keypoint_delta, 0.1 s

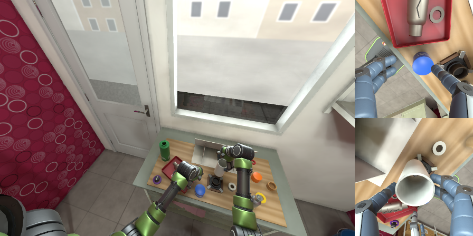R 292 765 420, 0 100 0, 43 0 -90, 56, tips 0 -36 145, 12 37 147, -12 37 146. L 103 834 335, 0 100 0, 83 1 55, 64, tips 0 41 146, 12 -40 147, -12 -40 147. Base. Camera 982, 0 66 75, 100 0 0

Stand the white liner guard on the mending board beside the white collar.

R566500482515501490487500510t500512498i500488498m500488498 L565515516508500499495501501t500500500i500500500m500500500 B500500500
